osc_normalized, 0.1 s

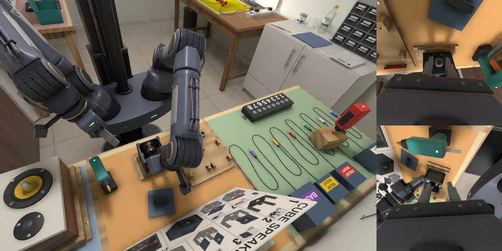R 370 -169 167, 20 36 -91, -94 -18 -28, 40. L 471 -68 63, -45 -11 -88, -11 -98 17, 29. Base. Camera 750 -189 627, -50 41 -76, 56 82 8

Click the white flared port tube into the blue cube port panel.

[0.028, 0.050, -0.016, -0.045, -0.117, 0.109, 0.27, 0.000, 0.000, 0.000, 0.000, 0.000, 0.000, 0.48, 0.000, 0.000, 0.000]
